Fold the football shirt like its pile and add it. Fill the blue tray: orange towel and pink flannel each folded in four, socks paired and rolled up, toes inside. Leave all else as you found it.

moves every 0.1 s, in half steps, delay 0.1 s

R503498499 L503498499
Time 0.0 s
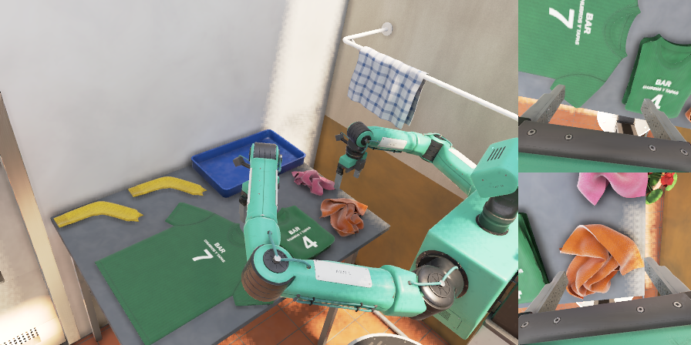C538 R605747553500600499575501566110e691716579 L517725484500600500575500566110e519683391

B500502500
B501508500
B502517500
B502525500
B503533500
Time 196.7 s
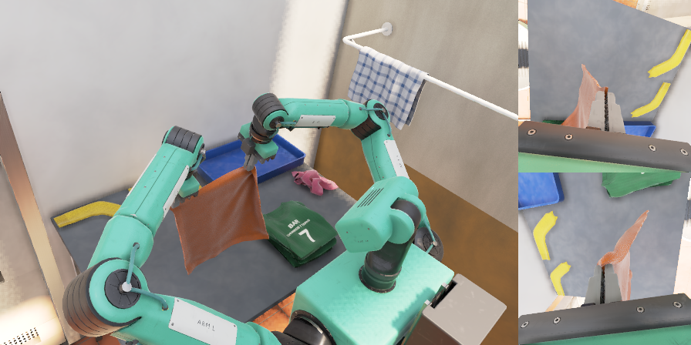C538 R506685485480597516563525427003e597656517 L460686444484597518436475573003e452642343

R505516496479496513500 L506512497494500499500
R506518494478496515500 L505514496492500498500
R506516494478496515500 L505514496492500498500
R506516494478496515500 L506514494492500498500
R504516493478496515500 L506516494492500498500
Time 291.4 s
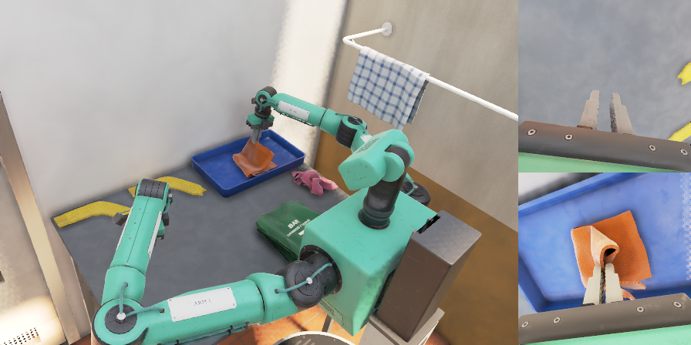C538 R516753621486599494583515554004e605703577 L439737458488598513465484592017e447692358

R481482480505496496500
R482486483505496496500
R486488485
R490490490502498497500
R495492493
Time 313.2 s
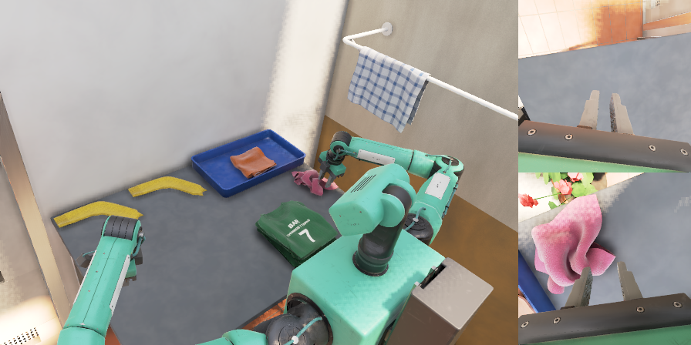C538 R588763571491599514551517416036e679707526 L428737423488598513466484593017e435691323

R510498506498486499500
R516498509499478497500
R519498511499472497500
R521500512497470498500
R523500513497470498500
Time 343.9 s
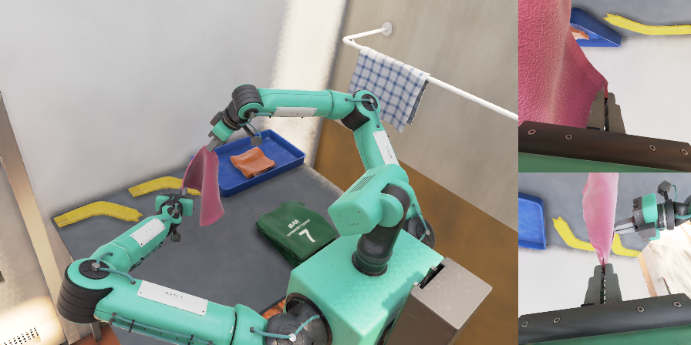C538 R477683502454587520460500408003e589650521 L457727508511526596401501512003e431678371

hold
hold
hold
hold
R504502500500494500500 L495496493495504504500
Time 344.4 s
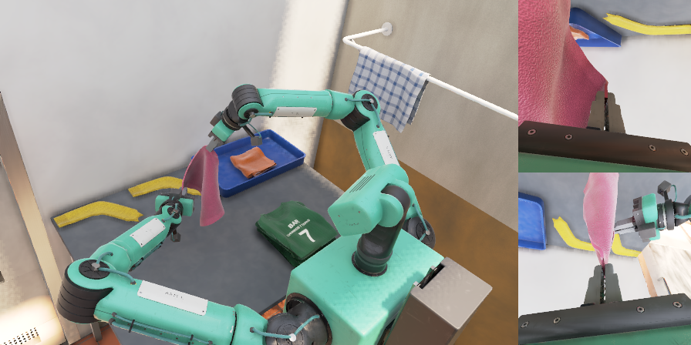C538 R477683502454587520460500408003e589650521 L457727508511526596401501512003e431678371

R505506503500488500500 L486496485489508507500
R505510507499480502500 L479494476483512509500
R504514509499476502500 L476492470480516511500
R502518508500474500500 L474492469477516512500
R501518505500472500500 L473492471476516514500
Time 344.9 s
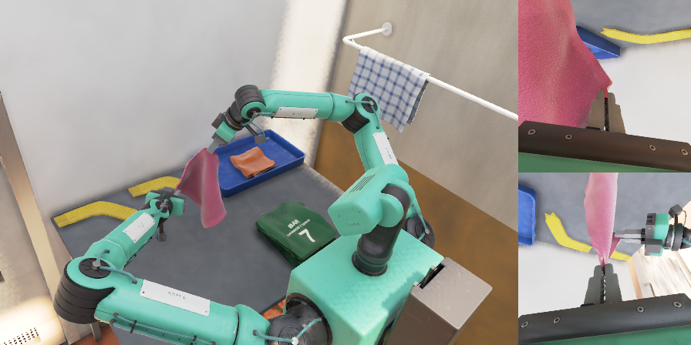C538 R477686504451587512475500403003e591655525 L451726503518540590403495522003e432672367

R501518505500472500500 L475490472476518514500
R499520506500472500500 L476488470475518511500
R497520505500472500500 L478486469477516512500
R497522505500472500500 L478488469477516512500
R499524506500472500500 L479486472477516512500e503492506
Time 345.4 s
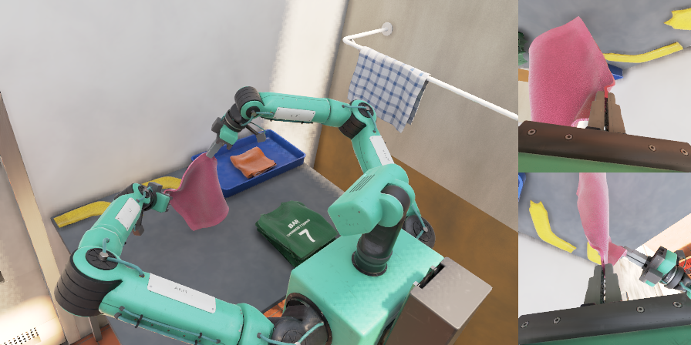C538 R476692506450587499502500400003e592663530 L444724494525561575408491538003e436662364

R498524508500472500500 L481484473476518514500e499502506
R494524506500472500500 L480486470476518514500e499504511
R494524503500472500500 L482484471477516512500e499504513
R492524502502472501500 L484482472477516512500e497506517
R492526502500472500500 L485482473477518512500e497506521
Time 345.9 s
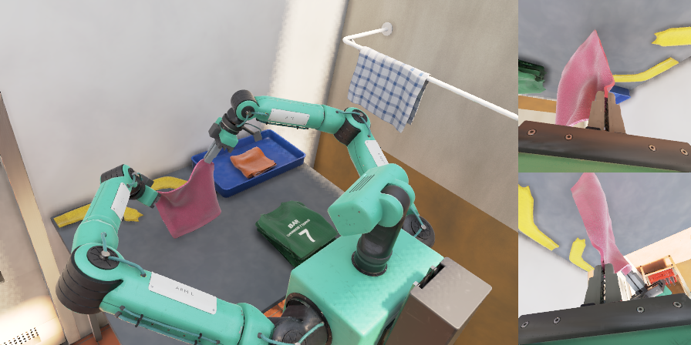C538 R474699507452587486528500404003e590671533 L438720487527579556416490554003e437660365

R492526502499472502500 L484482475477518512500e498506524
R490528501499472502500 L486482476477516512500e500504528
R490528501500472500500 L488482477477516512500e505494531
R488526500500472500500 L488480477477516512500e511486534
R488524500500474500500 L491482479480516511500e507492532
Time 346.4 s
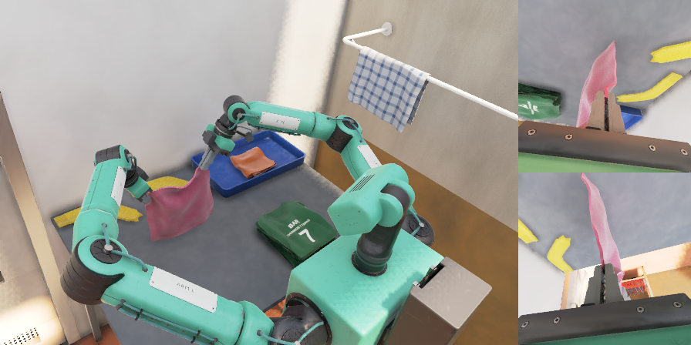C538 R470707508458586473554500416003e584681534 L432715479523592530428495569003e438659371

R489524499502478501500 L495484481482514511500e500504528
R491518500502484501500 L496486486484510507500e501504523
R495512497500488500500 L497490489488506505500
R498504499500492500500 L501494494494504503500
R503500499
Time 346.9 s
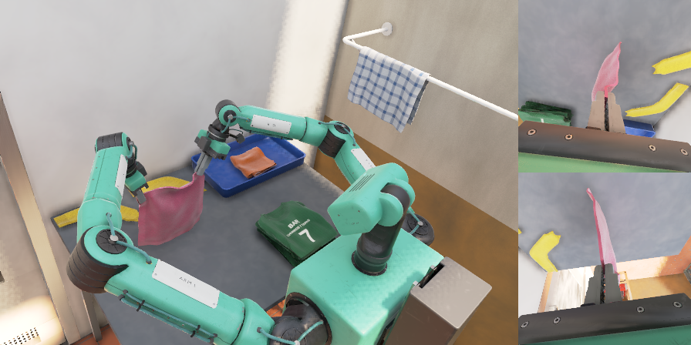C538 R467712508462587467565500424003e580685533 L431712476519597517434500575003e439659374

L503496499
hold
hold
hold
hold
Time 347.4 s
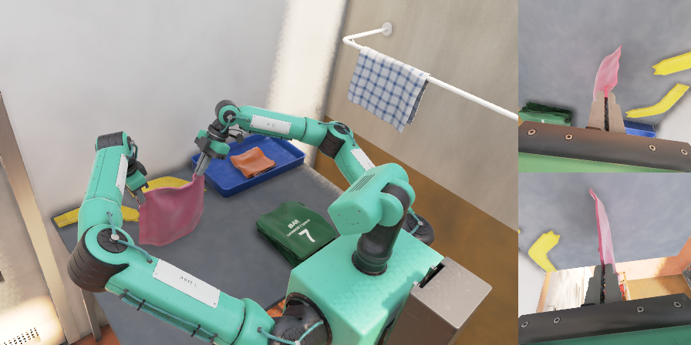C538 R467712508462587467566500425003e579685533 L431712476519597517434500575003e439658375

hold
hold
hold
hold
hold
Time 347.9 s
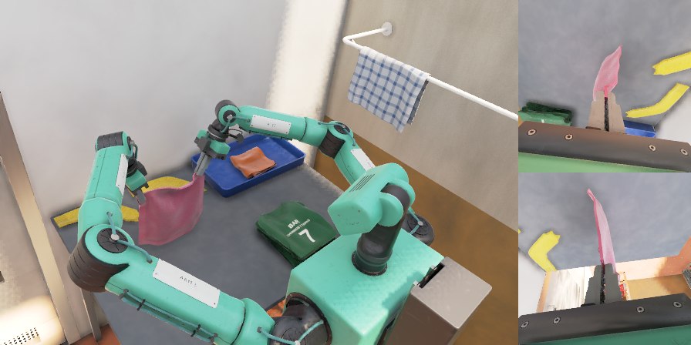C538 R468712508462587467566500425003e579685533 L431712476519597517434500575003e439658375

hold
hold
hold
hold
hold
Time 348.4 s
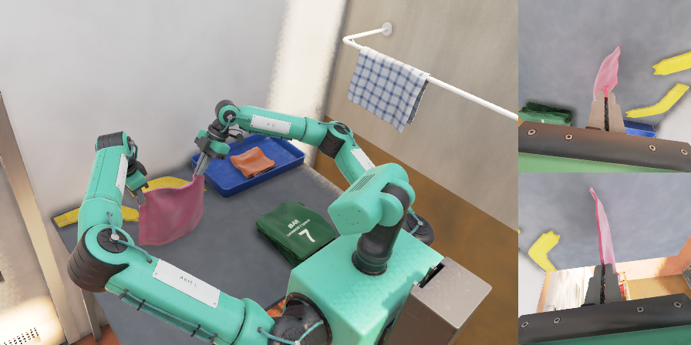C538 R468712508462587467566500425003e579685533 L431712476519597517434500575003e439658375

hold
hold
hold
hold
hold
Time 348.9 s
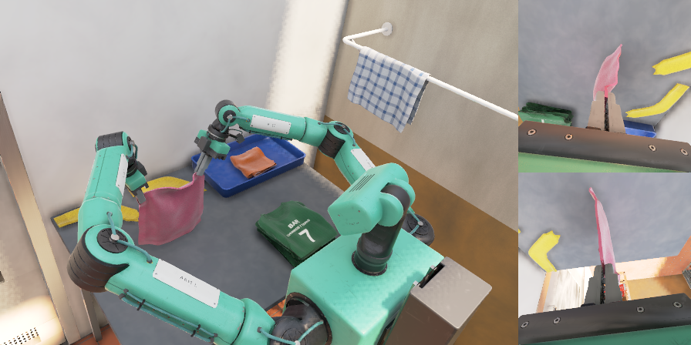C538 R468712508462587467566500425003e579685533 L431712476519597517434500575003e439658375

hold
hold
hold
hold
R513508489 L512508486
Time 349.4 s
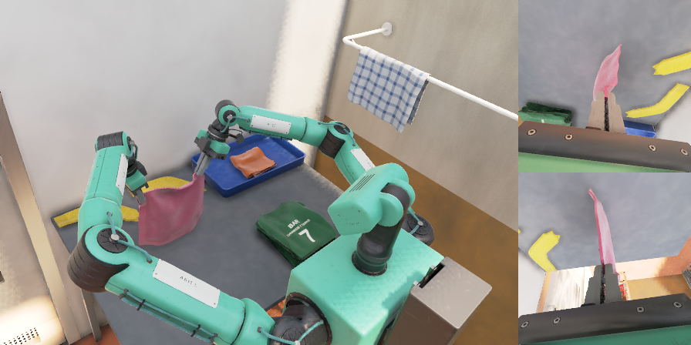C538 R468712508462587467566500425003e579685533 L431712476519597517434500575003e439658375

R525520477 L522520473
R532532472 L528532467
R530542476 L524540470
R517552487 L514550483
R504556498 L505556496e492518507
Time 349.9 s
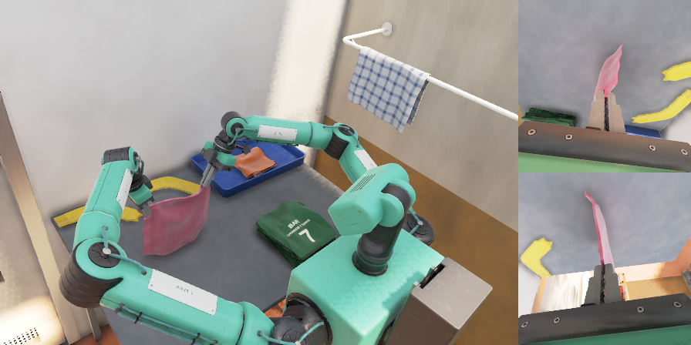C538 R473721502462587468566501425003e584688536 L436720470519597517434499575003e437660368

R494556510 L493558508e494520519
R487554518e489526499 L488554516e487536527
R482550524 L483548522e483546530
R477544528 L475544527
R474542534 L472542533
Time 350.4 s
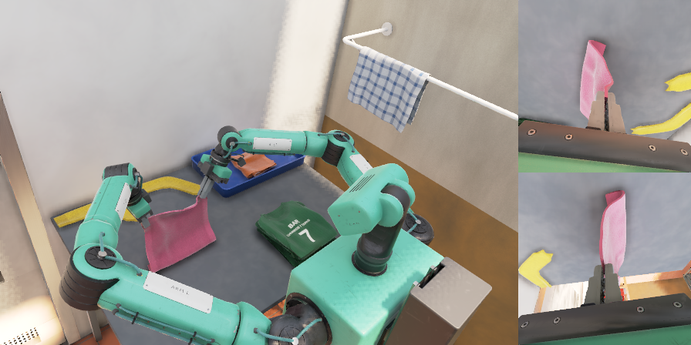C538 R470736507462586467566500425003e583695536 L432736474519597517434500575003e434668371

R472540537 L472540537
R471536539 L469538538
R470536536 L469536538
R469534538 L469534538
R469532538 L469532538501500503500
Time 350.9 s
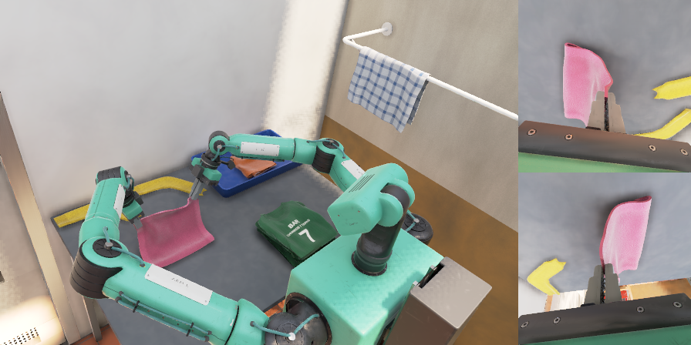C538 R461747517462586467566500425003e576702534 L423747484520597517434500575003e433676383

R467526541503500502500 L467528538504502505500
R465522542508500507500 L466522540508502507500
R467516538510500510500 L467514538510500510500
R470508536512500511500 L470508536512500511500e507516532
R478502531513500510500 L476504530511500509500e507510527
